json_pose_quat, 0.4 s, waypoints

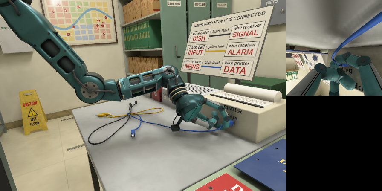R 574 -302 37, 58 -62 -53, 82 44 37, 15, tips 0 29 105, 9 5 146, -6 4 146. Base. Camera 141 -635 298, 43 86 -27, 88 -47 -8
{"arm": {"position": [0.574, -0.302, 0.037], "rotation": [0.478, 0.521, 0.701, -0.091], "gripper": 0.015, "thumb": [0.000, 0.029, 0.105], "index": [0.009, 0.005, 0.146], "middle": [-0.006, 0.004, 0.146]}, "base": [0.000, 0.000, 0.000]}

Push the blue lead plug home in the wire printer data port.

{"arm": {"position": [0.569, -0.301, 0.038], "rotation": [0.483, 0.518, 0.701, -0.086], "gripper": 0.000, "thumb": [0.000, 0.028, 0.103], "index": [-0.002, -0.001, 0.140], "middle": [0.005, -0.003, 0.139]}, "base": [0.001, 0.000, 0.003]}
